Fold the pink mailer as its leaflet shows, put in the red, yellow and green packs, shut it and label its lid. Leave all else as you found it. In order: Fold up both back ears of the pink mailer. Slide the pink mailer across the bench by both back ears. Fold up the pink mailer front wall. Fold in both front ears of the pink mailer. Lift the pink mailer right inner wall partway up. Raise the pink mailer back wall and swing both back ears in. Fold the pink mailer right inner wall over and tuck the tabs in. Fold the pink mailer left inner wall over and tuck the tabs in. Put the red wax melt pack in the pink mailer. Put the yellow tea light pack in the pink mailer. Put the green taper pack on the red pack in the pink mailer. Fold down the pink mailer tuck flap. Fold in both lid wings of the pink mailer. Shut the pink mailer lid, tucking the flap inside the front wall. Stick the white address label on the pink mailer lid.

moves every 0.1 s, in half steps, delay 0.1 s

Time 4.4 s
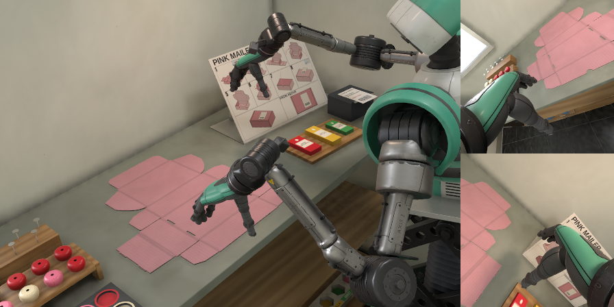C530 R502649593500600501420500560096t515488623i521606624m504606625r487607622l472604602e593636611 L484667459500600500581500441096t515512623i521394624m504394625r487393622l472396602e555679420

hold
R502492500e497506492 L500492500
R502474498e493506481 L502476500e499484504
R502456498500500502500e492498469 L502458498500500502500e497470506
R502448498e491488465 L502450498e497460504
R502450500e493484463 L502450498e496456502
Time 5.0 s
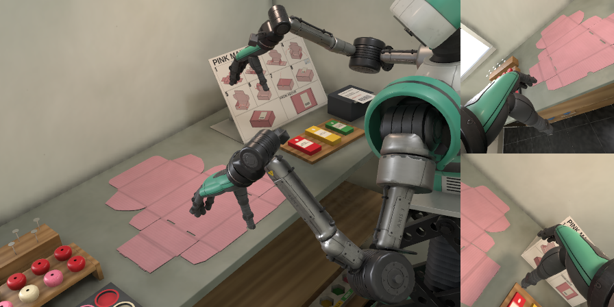C530 R502642593499600501420499559096t515488623i521606624m504606625r487607622l472604602e592636607 L484661459499600500581501441096t515512623i521394624m504394625r487393622l472396602e554675421

R500460500e493486463 L500458500e498458502
R498476502500500498500e497490464 L498472502e506464503
R498496502e496506472 L498490502500500498500e506482503
Re496510484
hold
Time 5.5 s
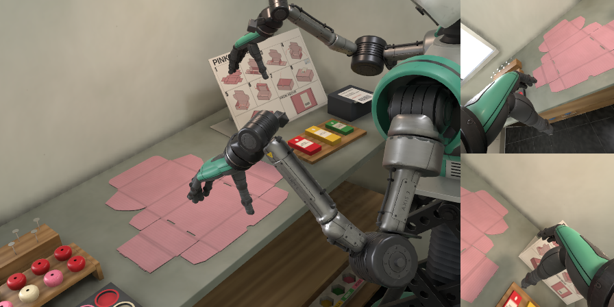C530 R502635593500600500420500559096t515488623i521606624m504606625r487607622l472604602e591633598 L484653459499600500581501441096t515512623i521394624m504394625r487393622l472396602e554665422

R498496500
hold
hold
B500504499
B500511498
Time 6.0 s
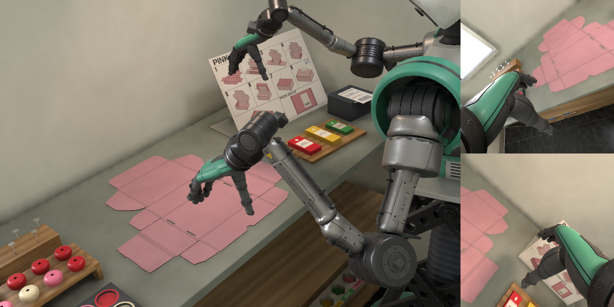C530 R502636593500600501420500559096t515488623i521606624m504606625r487607622l472604602e590635598 L484654459500600500581500441096t515512623i521394624m504394625r487393622l472396602e554666422

B500519496
B501526495
B501532493
B501538492
B501543491
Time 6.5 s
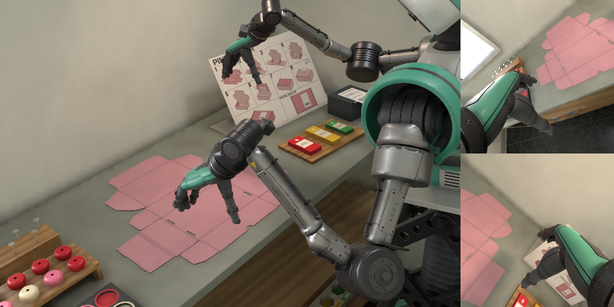C530 R496636586500600501421500561096t515488623i521606624m504606625r487607622l472604602e585635590 L475654452500600500579500439096t515512623i521394624m504394625r487393622l472396602e546666414

B501548490
B501552490
B501555489
B502556489
B502557488
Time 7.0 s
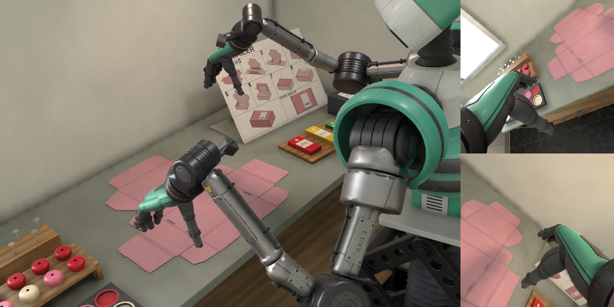C530 R484636571500600501423500563096t515488623i521606624m504606625r487607622l472604602e573635571 L459654438500600500577500437096t515512623i521394624m504394625r487393622l472396602e527666397

B502557488
B501556488
B501554489
B501551490
B501547490
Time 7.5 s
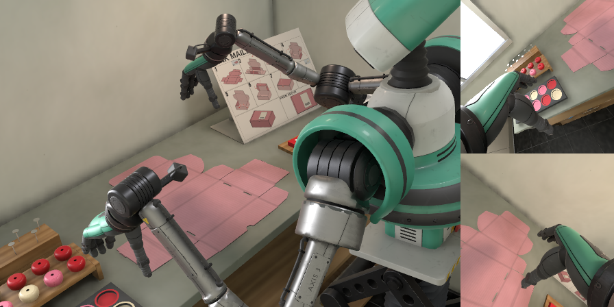C530 R467636552500600501426500567096t515488623i521606624m504606625r487607622l472604602e557635550 L436654420500600500574500433096t515512623i521394624m504394625r487393622l472396602e505666378

B501543491
B501537492
B501531494
B501524495
B500517497
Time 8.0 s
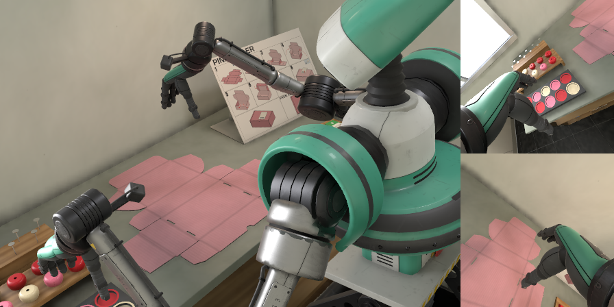C530 R456636541500600501428500569096t515488623i521606624m504606625r487607622l472604602e545635535 L421654410500600500572500431096t515512623i521394624m504394625r487393622l472396602e487666365

B500509498
hold
hold
hold
hold
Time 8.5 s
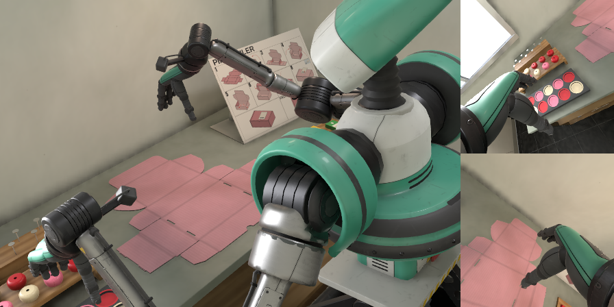C530 R455636540500600501428500569096t515488623i521606624m504606625r487607622l472604602e542635532 L419654409500600500572500431096t515512623i521394624m504394625r487393622l472396602e484666363

hold
hold
Li499500500m500505500r500501500
Li497500500m500529496r500518501l500505503
Li496500500m501553477r501547490l503533506
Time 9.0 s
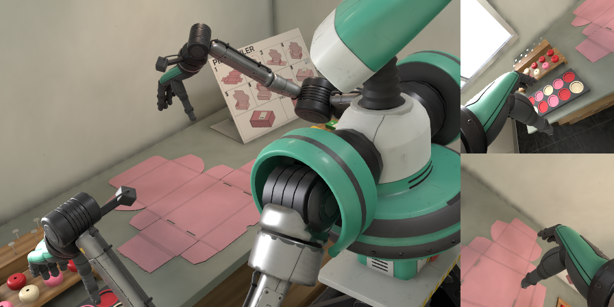C530 R454636539500600501428500569096t515488623i521606624m504606625r487607622l472604602e542635532 L418654408500600500572500431096t515512623i521394624m504398625r487394622l472396602e484666362

Li495500500m502552460r502562461l507560489
Lm502530456r502543450l507557460
Lr501517458l502528455
Lm500501489
Lm500501497r501500494l500498489
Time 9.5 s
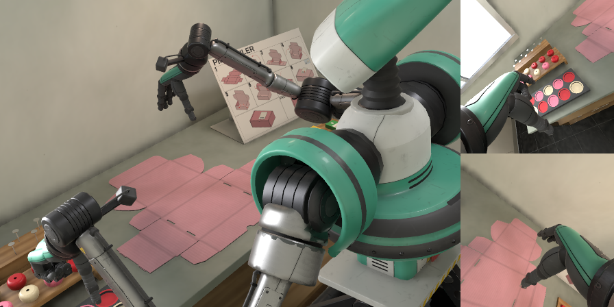C530 R454636539500600501428500569096t515488623i521606624m504606625r487607622l472604602e542635532 L419654408500600500572500431072t515512623i515395624m506456576r489460570l478462566e484666363

Lr501500498
Ri499500500m500496500
Ri497500500m500476497r500484501l500495502 Lr500500499l501500499
Ri496500500m501450480r500456492l502471507
Ri495500500m502446456r502438465l506442491
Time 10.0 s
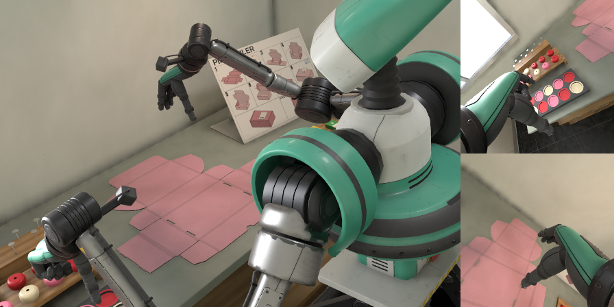C530 R454636539500600501428500569094t515488623i519606624m504589624r487596623l472600604e542635532 L419654408500600500572500431072t515512623i515395624m506457575r490460566l479461560e484666363

Rm502467457r503453448l507442463
Rm501488475r502480458l505469455
Rr501497481l501493468
Rm500499495l500500490
Rr500500498l501500498
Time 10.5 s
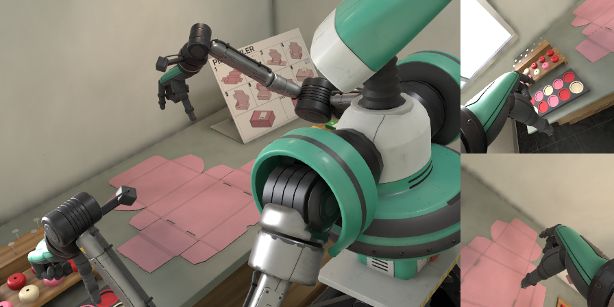C530 R454636539500600501428500569072t515488623i515605624m506544579r490540570l479539564e542635532 L419654408500600500572500431071t515512623i515395624m506457575r490460566l479461560e484666363

Rr500500498l501500498 L500500502
Rr500500498 L499502510502504500500
Rr500500498 L497504525504510499500
L495508541506516497500e484502516
Rr500501499l500501499 L493510555508522497500e479504525
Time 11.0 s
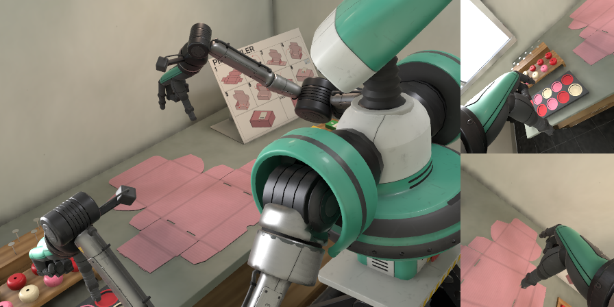C530 R454636539500600501428499569072t515488623i515605624m506544575r490539567l479538560e542635532 L418655412500600502569501427071t515512623i515395624m506457575r490460566l479461560e483666363

L493512571510528497500e474502530
L495512585510534497500e470500532
L498514597512538498500e466500537
L502512607514542498500e465498541
L507512614514544498500e462494545
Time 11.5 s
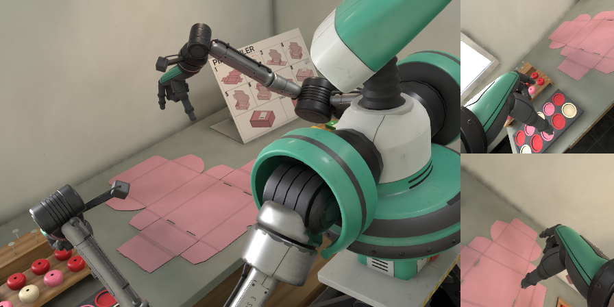C530 R454636539500600501428499569072t515488623i515605624m506544575r490540566l479539560e542635532 L417658434505599510545507411071t515512623i515395624m506457575r490460566l479461560e476666371

L511508620514544500500e460490550
L518510623514544500500e460486552
L522510622512544500500e460482552
L525510618510542503500e460476550
L527512612508540503500e462474547
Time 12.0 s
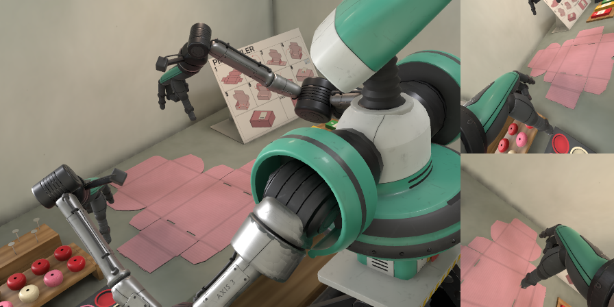C530 R454636539500600501428499569072t515488623i515605624m506544575r490540566l479539560e542635532 L421661466511598517507516402071t515512623i515395624m506457575r490460566l479461560e465662383

L525514602508536503500e465470545
L524516592506532503500e467466541
L520518580505528505500e470464536
L515520567503524506500e472464534
L507520556501520508500e476464529
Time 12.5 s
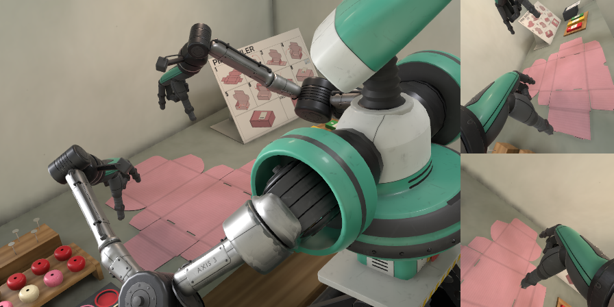C530 R454636540500600501428500569072t515488623i515605624m506544575r490540566l479539560e542635532 L427665490513598517476519405071t515512623i515395624m506457575r490460566l479461560e455654395

L502520544499516508500e479464525
L496520535499514508500e482466520
L493518527499510506500e484470516
L490516519499506506500e487474512
L490512513499504506500e491478509
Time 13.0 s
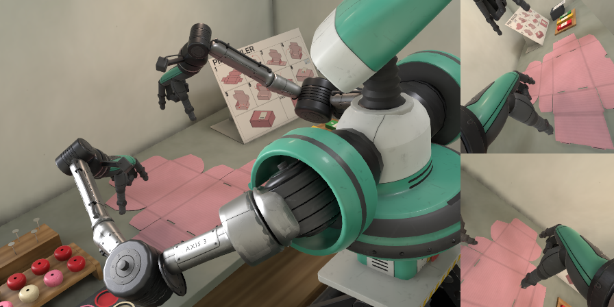C530 R454636540500600501428500569072t515488623i515605624m506544575r490540566l479539560e542635532 L426671500509599513463516409071t515512623i515395624m506457575r490460566l479461560e450645401

L491506509501504506500e493482507
L495504507501502504500e497490504
L496504502e498496502
hold
hold
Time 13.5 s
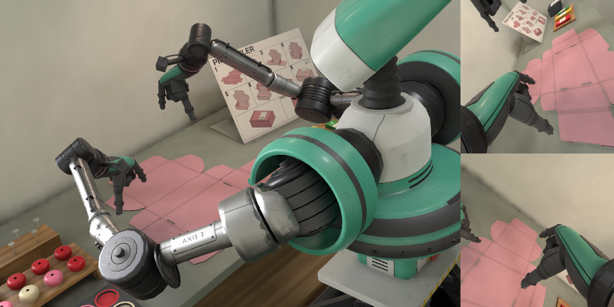C530 R454636539500600501428500569072t515488623i515605624m506544575r490540566l479539560e542634532 L424672502506599513460514409071t515512623i515395624m506457575r490460566l479461560e448641403

hold
hold
hold
L502498500
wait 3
R514516514500484502500t500505502i500490502e527514521 L490524515496508501500t500495502i500511502
R526534529500470502500t500510501i500484500e551532536 L480552533494516503500t500490501i500516500
R533546540500462502500t500511501i500484496e561542536 L481572541494520503500t500489501i500515496
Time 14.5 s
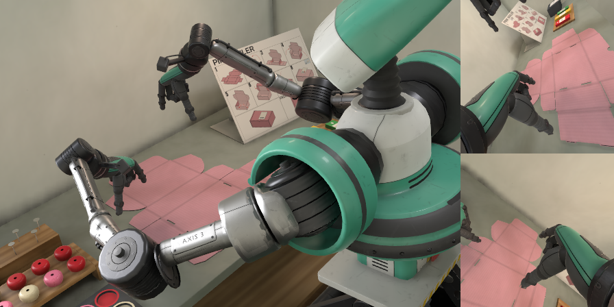C530 R455637540499600501425499567070t515489623i515603624m506544575r490540566l479539560e544635534 L424674503506599512459513410069t515511623i515397624m506457575r490460566l479461560e448641405

R533546540499462504500t500511500i500488490e560542527 L484576534496518502500t500489500i500512489
R531542536499462504500t500510495i501489484e559536523 L485572526498514502500t500490495i501512484
R532542532501462504500t500511488i501490487 L490564517499512504500t500489489i501510488
R532544532501462504500t500512483i500497493 L495542511t501488483i501503493
R531544534501462504500t500510487i500498499 Lt500490487i500502499
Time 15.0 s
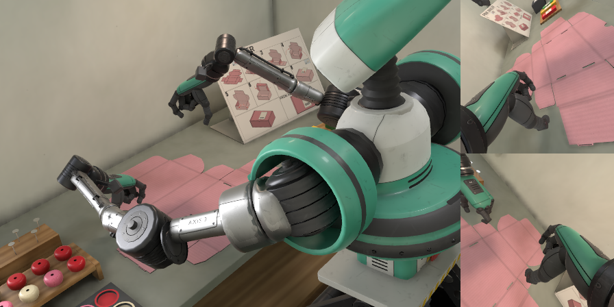C530 R463648550497600500407497537037t516508620i516578609m506544575r490540566l479539560e559645541 L420693511506600508445509417037t516492620i516423609m506457575r490460566l479461560e452643424

R531544536498462502500t499504498i500496499m500500499r500500499 Lt499497498i500503499m500500499
R533544536498464502500t500509501i502488497m500500497r500500497l500500498 Lt500491501i502512497m500500497r500500498l500500498
R533544534501464504500t501502498i500499500m500499500r499500500l500499500 Lt500498498i500501500m500499500r499500500l500501500
R531544534501462504500t501505496i501496499m500500499r500500499l500500499 Lt501494496i501504499m500500499r500500499l500500499
R531542536501462504500t500497497i499506501m500500502r500500501l500500501 Lt500502497i499494502m500500501r500500501l500500501
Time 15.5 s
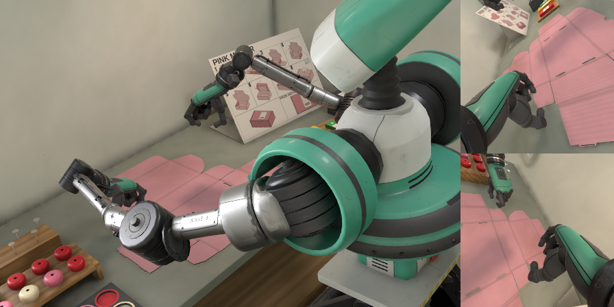C530 R471660559494600499400494504020t516521609i517569606m506544573r490540565l479539559e571651544 L419695512505600507445509417020t516479609i517431606m506456573r490460565l479461559e452643425

R531544536501462504500 Li499496501
R531544534501462504500t500497500m500500501 Lm500500501
R533544534500462502500
R531546534500462502500
R529550535501462504500
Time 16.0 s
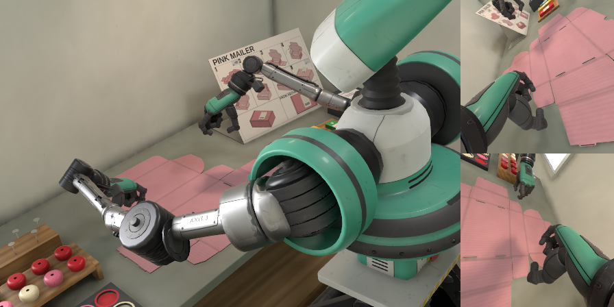C530 R479672568492600496405491470026t516518606i516575607m506544574r490540566l479539559e576652544 L420695512505600507445509417025t516481606i516425608m506456574r490460566l479461560e452643425

R518558530500464502500
R507564525502470500500
R490576517502478500500
R481580511502484498500
R484554504502490498500
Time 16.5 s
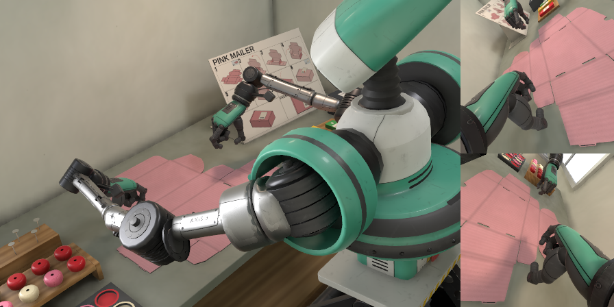C530 R482688576492599494417490445026t516518607i516575607m506544574r490540566l479539559e569649543 L420695512504600507445509417025t516481606i516425608m506456574r490460566l479461560e452643425

hold
hold
hold
R502500500
hold
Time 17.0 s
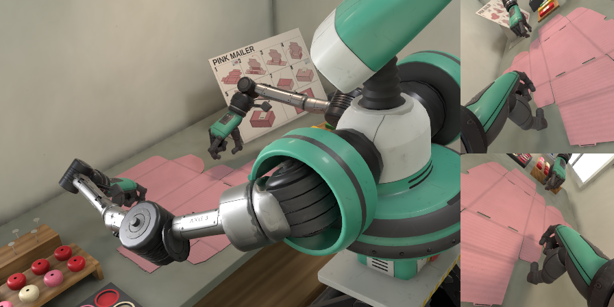C530 R480695576493600494420491441026t516518607i516575607m506544574r490540566l479539559e563648542 L420695512505600507445509417025t516481606i516425608m506456574r490460566l479461560e452643425

hold
L498500500
hold
hold
hold
R495532505 L499532508
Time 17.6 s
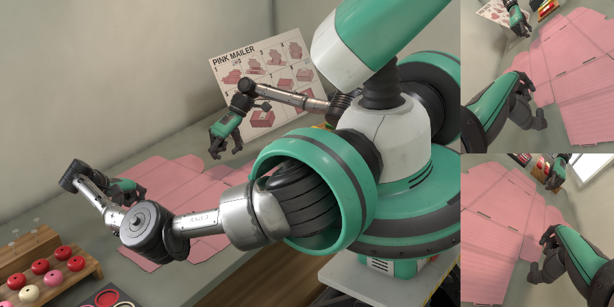C530 R480695576493600495420491441026t516518607i516575607m506544574r490540566l479539559e564648542 L419695512505600507445509417025t516481606i516425608m506456574r490460566l479461560e452643425

R489564507 L496562515
R491566505 L498564514
R496544502 L499542506
R502520500 L500520500
hold
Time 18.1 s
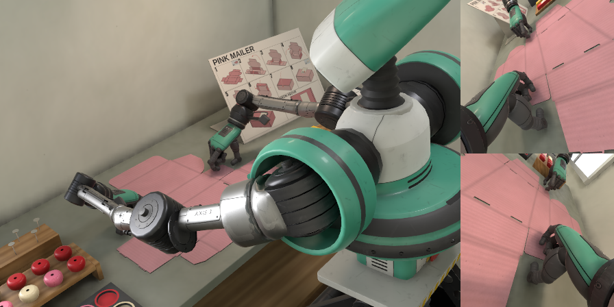C530 R479706578493600494420491441026t517519606i516575607m506544574r490540566l479539559e556645539 L419706514505600507445509417025t516481606i516425608m506456574r490460566l479461560e456644433

R502512498500500500500
L498502502
hold
hold
hold
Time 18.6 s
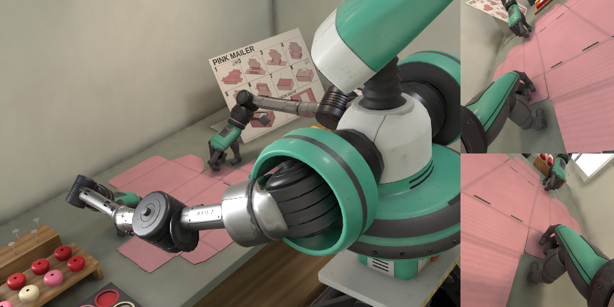C530 R479706578493600496420492441025t516519606i516575607m506544574r490540566l479539559e557645539 L419707514505600507445509417025t516481606i516425608m506456574r490460566l479461560e456644434

Rt500499501 L498506502
L498510502
hold
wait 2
R493506493 L505506509t500501501i500499500
R488504485 L512504517500502498500
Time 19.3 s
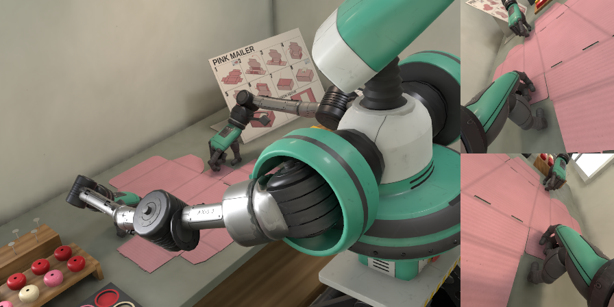C530 R479706577493600496420492441025t516519606i516575607m506544574r490540566l479539559e556645539 L419707514504600507445508417025t516481606i516425608m506456574r490460566l479461560e456644434

R484502482t501499501 L517504522
R486502484496500502500 L519504520502500498500
R491496489491500511500t501499501 L511498511513500492500
R499490496483502522500 L502490502524500485500
R502486500478500529500t502501500 L500488498529500478500i500501500
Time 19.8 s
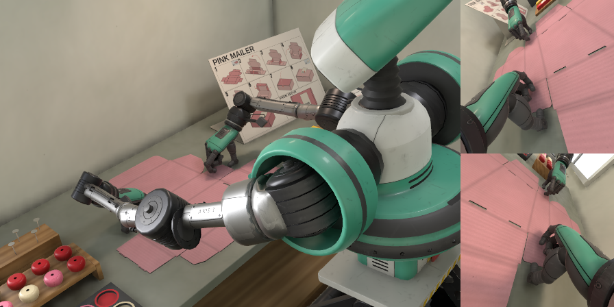C530 R476705574490599493420488441028t516517607i516575607m506544574r490540566l479539559e557647539 L422707517506599510445512418027t516483607i516424608m506456574r490460566l479461560e457644435

R502484500478500531500t502502499 L502484500531500478500t500499499
R500478498481500527500 L504476501528502480500
R497470494485500522500t500503498 L506470503522502485500
R491460489490500513500t500504498 L511460511513500490500t501498499
R484456482 L520458518t501497499
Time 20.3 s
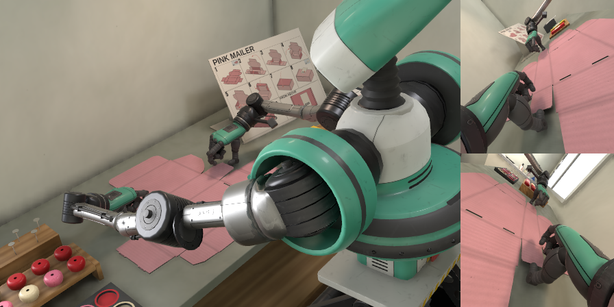C530 R476701574470593478425463445028t517516608i516575607m506544574r490540566l479539559e558647540 L422703518521593531448538423028t516484607i516425607m506456574r490460566l479461560e457645436

R474456471502500498500t500504499 L530458526498500500500
R467464464505500491500t500504499 L537464536493502505500t501496499e494504483
R460476459508500485500t500503499 L542478543485500510500t502497499e495496495
R456488455512500482500 L544490547481500512500
R456500455508500487500 L544502547485500508500
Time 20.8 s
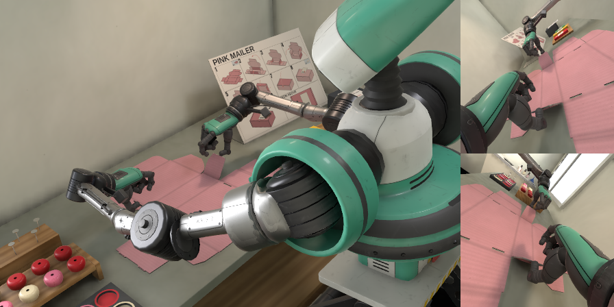C530 R470689568471594480424465445024t516521605i516575607m506544574r490540566l479539559e561651539 L428690523519594530448535423024t515480605i516425608m506456574r490460566l479461560e455646430

R461506461t500499501 L542510543
R468512470493500507500t500497502 L532516532509500493500t502503501
R477514479484500520500t500495502 L523518523522500485500t502505502
R484512482480500529500t500496502 L518514518530500480500t501505502
R488510481478500531500t500497501 L518510516529500478500
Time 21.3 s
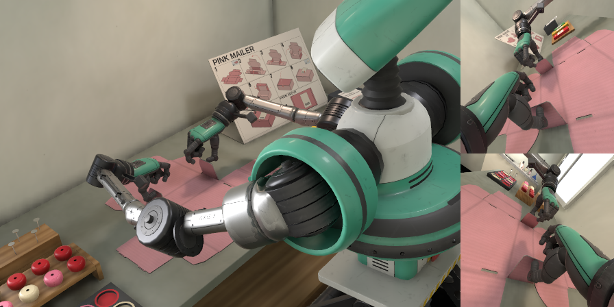C530 R461690559471593479425464445024t516520606i516575607m506544574r490540566l479539559e557652535 L436691533520593530448536423024t518480606i516425607m506456574r490460566l479461560e458648433

R488514481478500529500 L518514514530500480500t499502501
R488518483481500527500 L516516514528500480500
R491512491488500518500 L509512509519500488500t499500500
R496506497
Rt500501500 Lt499499500
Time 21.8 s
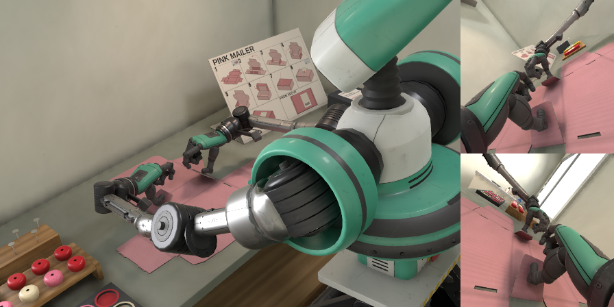C530 R457692555450579464436439453027t516517607i516575607m506544574r490540566l479539559e554654531 L441694537534579551456561434027t517483607i516425607m506456574r490460566l479461560e463652438

L500500500
hold
Lt500499500
Rt500501499
Lt500499499
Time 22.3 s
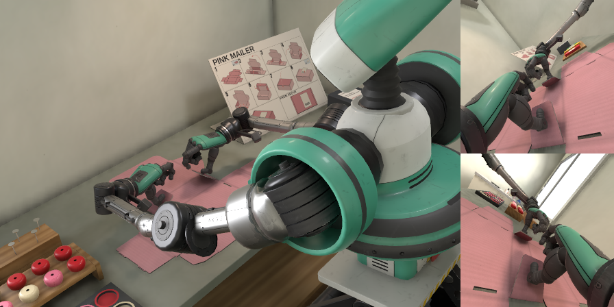C530 R457692555450579464436438454026t516518607i516575607m506544574r490540566l479539559e554654531 L441694537534579551456562435026t516482607i516425607m506456574r490460566l479461560e463652438

hold
hold
Rt501500500
Lt501500500
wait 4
Rt501500501 Lt501500501
hold
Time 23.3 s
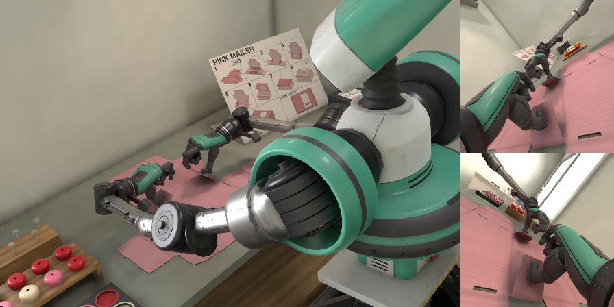C530 R457692555450579464436438453025t517519606i516575607m506544574r490540566l479539559e554654531 L441694537534579551456562435025t517481606i516425607m506456574r490460566l479461560e463652438

Lt500500501
Rt500499500
hold
Rt499499500 Lt499501500
Rt499500500
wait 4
Lt499500499
hold
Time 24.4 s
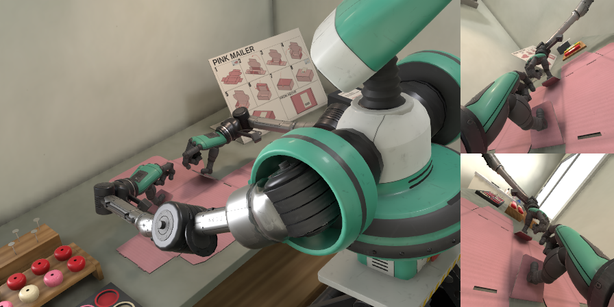C530 R457692555450579464436438454026t517518606i516575607m506544574r490540566l479539559e554654531 L441694537534579551456562435026t516482607i516425607m506456574r490460566l479461560e463652438

hold
Lt501500500
R502498502502500498500 L500498498498500500500
R509488507509500489500 L493490491489500507500t502500500
R516480516516500480500e527502519 L486480484478500515500t502500500
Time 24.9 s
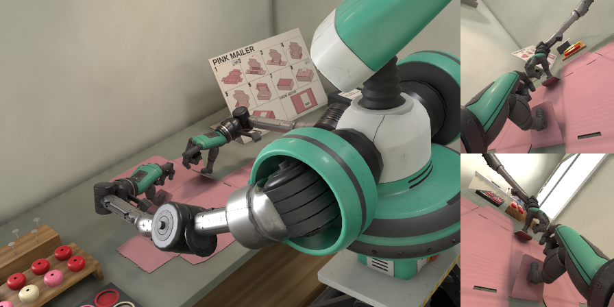C530 R457692555451580465435440453026t516518606i516575607m506544574r490540566l479539559e554654532 L441694537534580550456560434026t516482606i516425607m506456574r490460566l479461560e463652438

R521478521519500473500 L479478479472500520500t502500500
R526482527519500473500 L474482473472500520500t501500500
R528488533515500478500 L470488470478500515500t499500500
R533492534512500482500 L467492466483500510500t498500500
R537488534508500487500 L469488462489498507500
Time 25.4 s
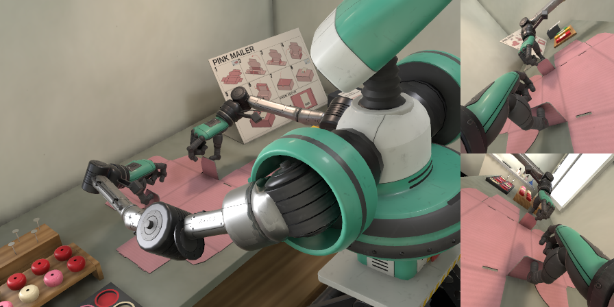C530 R464689562470593478425462445026t516518606i516575607m506544574r490540566l479539559e559652537 L434690530521593531448537423026t518482606i516425607m506456574r490460566l479461560e458648432

R540474529505502491500 L471474459491498505500
R541450519507504491500 L483450460491496505500e474482455
R538434509509506489500 L493434465489494507500
R523450503 L499452476491496505500
L501482490
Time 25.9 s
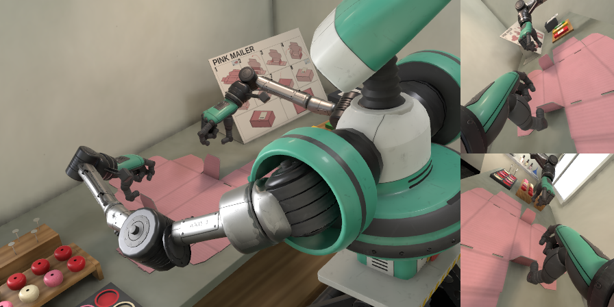C530 R474678568478596486420474446026t516518606i516575607m506544574r490540566l479539559e567651542 L428680520514596523449527418026t516482606i516425607m506456574r490460566l479461560e452645422

R500500500
hold
hold
hold
hold
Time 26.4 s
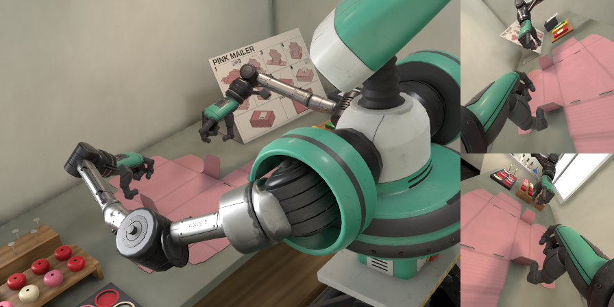C530 R475677568478596485420474446026t516518606i516575607m506544574r490540566l479539559e568651542 L428679519514597522449526418026t516482606i516425607m506456574r490460566l479461560e452644421

R500498500 L502498500
R500498500 L502498500
hold
L500498500
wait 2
R490518499503498496500 L499518510497502504500
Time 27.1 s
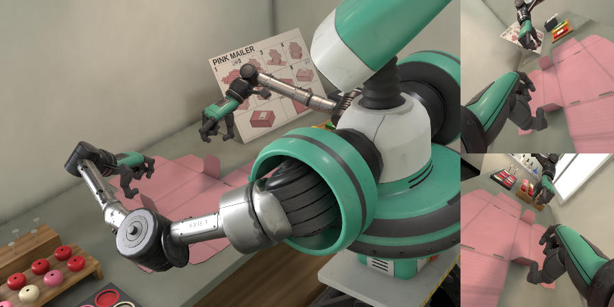C530 R475677568478596485420474446026t516518606i516575607m506544574r490540566l479539559e568651542 L428679519514597522449526418026t516482606i516425607m506456574r490460566l479461560e452644421

R480536499507496491500 L499536520493504507500
R475544497507496489500 L499544524491506507500
R479544497507496491500 L499542522491504505500
R485540496 L502538516
R491536495 L505538509498502502500
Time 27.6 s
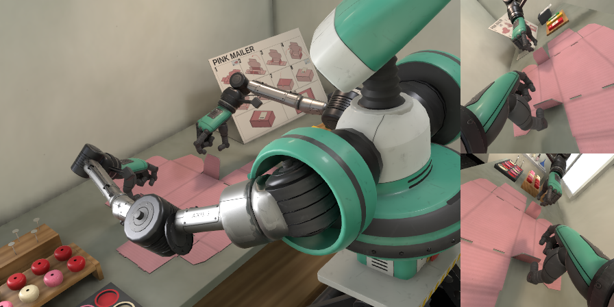C530 R470687568486598489420482442026t516518606i516575607m506544574r490540566l479539559e561648540 L428688524511598515445518418026t516482606i516425607m506456574r490460566l479461560e454643430

R495534495 L505536505
R495530493 L505530505
R496520497 L502518504
L500508500
hold
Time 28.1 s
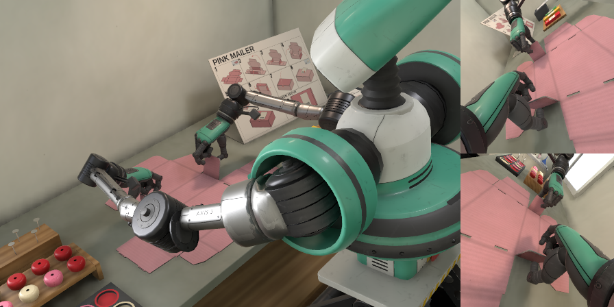C530 R469694567485598490420482442026t516518606i516575607m506544574r490540566l479539559e559649538 L429696525510598515444518419026t516482606i516425607m506456574r490460566l479461560e456644434

Rt500503500i500498501 Lt500498500i500503500
R502498500t500505500i500496501 Lt500496500i500505500
Ri500495500 Li501505500
Ri501495500 Lt501497500i501505500
Ri501495500 Li501505500
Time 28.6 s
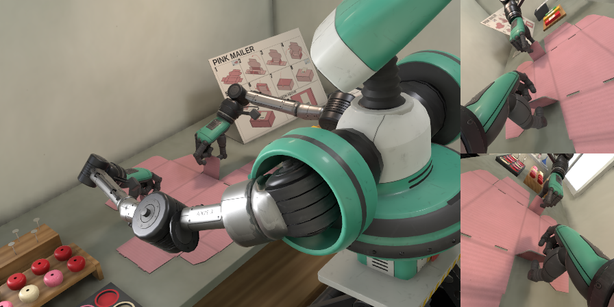C530 R469694567485598490420482442019t516523606i517571608m506544574r490540566l479539559e559649538 L429696525510598515444518419020t516478606i517430608m506456574r490460566l479461560e456644434

Ri501495500 Lt500498500i500505500
Rt501503500i501495500 Lt500497500i500505500
Rt501504500i500495500 Lt500496500i500505500
Rt501504500i500495500 Lt501496500i501505500
Rt500504500i500495500 Lt501496500i501505500
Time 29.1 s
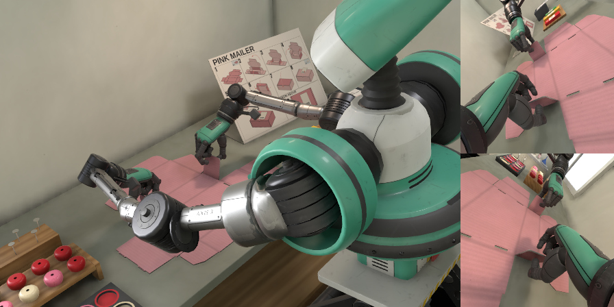C530 R469694567485598490420482442012t517526607i518563608m506543574r490540566l479539559e559649538 L429696525510598515444518419011t517474606i518438608m506456574r490460566l479461560e456644434

Rt500503500i500495500 Lt500496500i500505500
Rt500503500i501495500 Lt500496500i500505500
Rt500504500i501495500 Lt500496500i501505500
Rt500504500i501495500 Lt500496500i501505500
Rt500499500i500495500 Lt500501500i500503500
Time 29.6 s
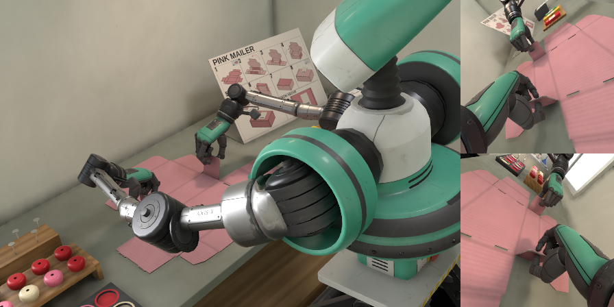C530 R469694567485598490420482442003t517532607i519556608m506543574r490540566l479539559e559649538 L429696525510598515444518419002t517468607i519445608m506456574r490460566l479461560e456644434

Rt501501499i500499499 Lt500498499i500501499m500500499r500500499l500500499
Rt501504497i501497497m500500498r500501499l500500499 Lt501495497i501503497m500500497r500500497l500500497
Rt501508496i501495495m500500497r500500497l501500497 Lt501491496i501506495l501500497
Rt501509496i501494496m500500497r500500497 Lt501492496i501506496m500500497r500500497
Rm500500497r500500497l501501497 Lt501491496i501506498m500500497r500500497l501499498
